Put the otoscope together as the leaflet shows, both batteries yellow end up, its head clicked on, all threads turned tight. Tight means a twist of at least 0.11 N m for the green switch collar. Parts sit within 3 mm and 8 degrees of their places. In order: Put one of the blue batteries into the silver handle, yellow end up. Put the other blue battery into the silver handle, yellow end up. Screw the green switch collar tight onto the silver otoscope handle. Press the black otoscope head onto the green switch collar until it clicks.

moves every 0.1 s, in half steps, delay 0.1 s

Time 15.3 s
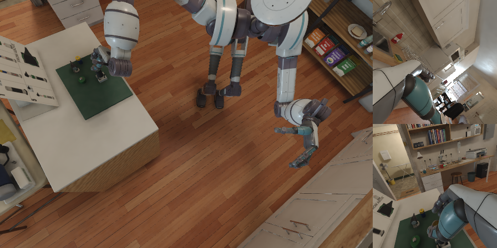C570 R403728409431572499493495600041t521528653i530588654m505589655e462632473 L620678293404505472473510596119t521513652i530370654m506370654e695779382

R494484530498488504500t500499500
R471494550496480508500
R450510569493474510500
R437528578493470510500
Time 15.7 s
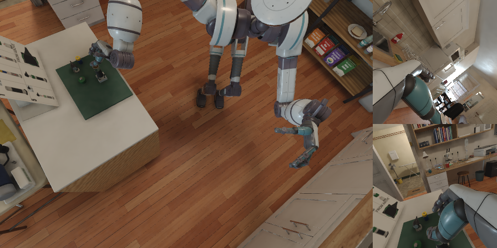C570 R400726416429570490482496598044t522525653i530590654m505590655e466627480 L621678293404505472473510596119t521513652i530370654m506370654e695779382

R433540580491468511500e524490570
R435550576491466511500e514502563
R440558573493466512500e507512556
R444562569493468512500e497522548
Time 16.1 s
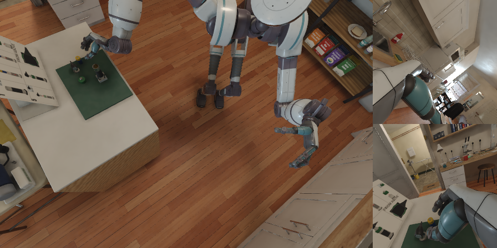C570 R386735431429563469460499591044t522526653i530590654m505590655e471625493 L621678293404505472473510596119t521513652i530370654m506370654e695780382

R450564561493470512500
R463552546493476510500
R476536531496484506500
R489518515
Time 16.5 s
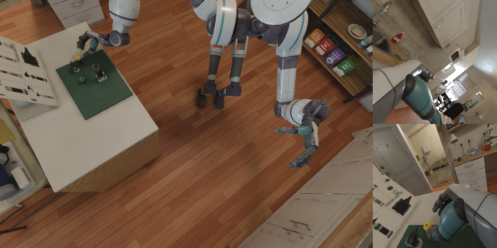C570 R377747441433557453443500582044t522526653i530590654m505590655e469630502 L620678293404505472473510596119t521513652i530370654m506370654e695780382

hold
R500500500500500500500
hold
hold
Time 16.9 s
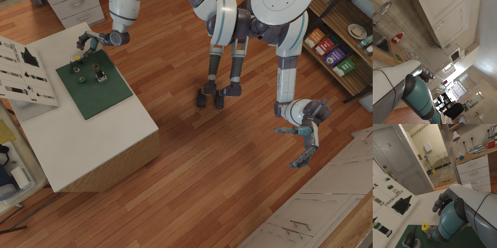C570 R377748442433556451441500581044t522526653i530590654m505590655e469632504 L621678293404505472473510596119t521513652i530370654m506370654e695780382

hold
hold
hold
R498500500
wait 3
R498502496
R495508490
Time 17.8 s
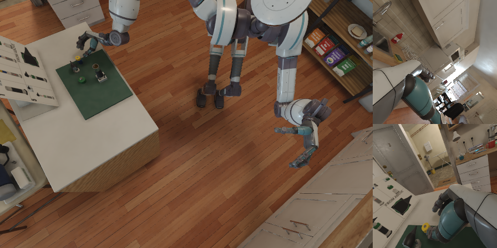C570 R376748442433556451441500581044t522526653i530590654m505590655e469632504 L620678293404505472473510596119t521513652i530370654m506370654e695780382

R489516479
R483520475
R481522475
R481520477
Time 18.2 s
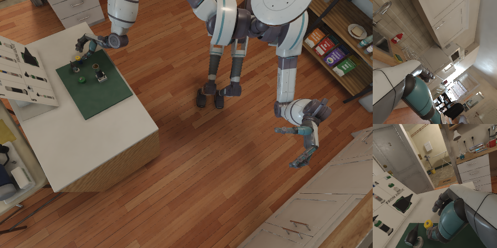C570 R374751439433556451441500581044t522526653i530590654m505590655e466635501 L621678293404505472473510596119t521513652i530370654m506370654e695779382

R483516481
R485514487
R487510491
R492508494
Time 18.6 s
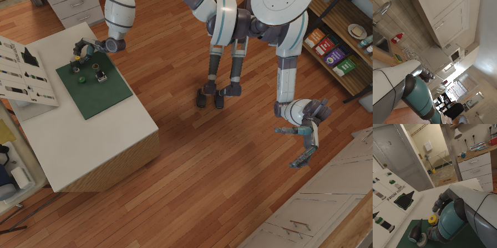C570 R370754435433556451441500581044t522526653i530590654m505590655e462639498 L620678293404505472473510596119t521513652i530370654m506370654e695779382

R496502498
R498500500
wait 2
Rt500503500i500499500m500498500
Rt500506500i500496500m500494500
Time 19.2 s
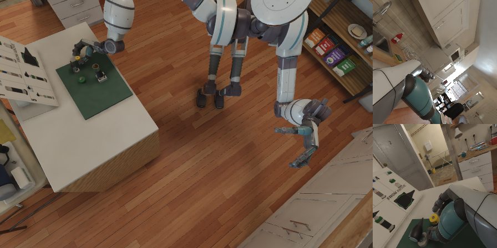C570 R369755434433556451441500581044t522526653i530590654m505590655e461640497 L620678293404505472473510596119t521513652i530370654m506370654e695779382

Rt500509500i500492500m500491500
Rt500511500i500490500m500490500
Rt500504500i500490500m500494500
Rt500504500i500496500m500495500
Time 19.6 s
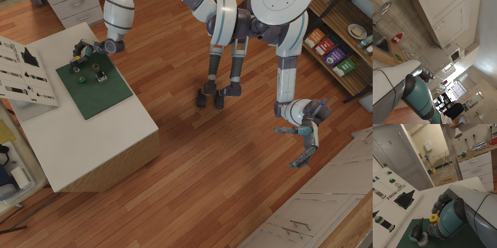C570 R369755434433556451441500581024t522536653i530581654m505580655e461640497 L620678293404505472473510596119t521513652i530370654m506370654e695780382

Rt500503499m500498499
Rt501514496i500494498m501496498
Rt502523493i500488496m501493497
Rt501520494
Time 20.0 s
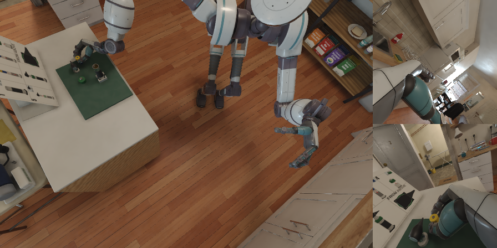C570 R369755434433556451441500581020t522538653i530579654m506579654e461640497 L620678293404505472473510596119t521513652i530370654m506370654e695780382

Ri500488496m500492497
R502494500t501517494
R504486498t501517495i499489497
R514470495500502500500t501516495i499490497
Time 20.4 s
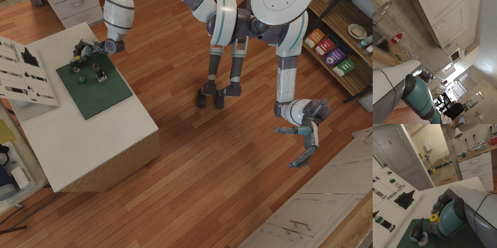C570 R369755434433556451441500581019t522539653i530578654m506578654e461640497 L620678293404505472473510596119t521513652i530370654m506370654e695780382

R527456490500506500500
R543442483502508498500t501515496m500493498
R555436479502510498500i500490497
R566434476502512496500
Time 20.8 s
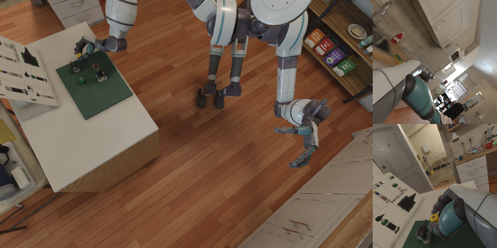C570 R376745432431557454444500583019t522539653i529578654m505578655e465634498 L620678293404505472473510596119t521513652i530370654m506370654e695780382

R570438472500514496500t501514496i500491497e528464502
R574442470500514496500m501494497e524468501
R576448469502512496500t501513497i500492498m501494498e520472497
R578452469502512498500
